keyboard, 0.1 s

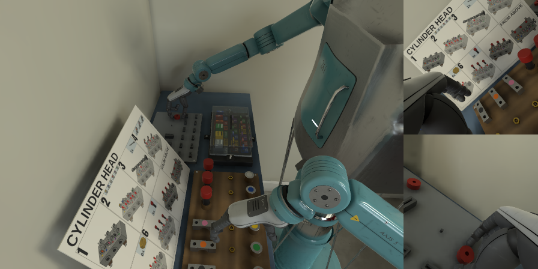R -109 631 880, -1 98 -18, -100 0 8, 20, tips 15 22 124, 15 71 126, 6 43 75. L 89 501 266, 3 100 0, 100 -3 -8, 96, tips 15 12 123, 21 -106 124, 4 -106 125. Base. Camera 647, 0 64 77, 100 0 0

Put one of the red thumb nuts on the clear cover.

R> x9
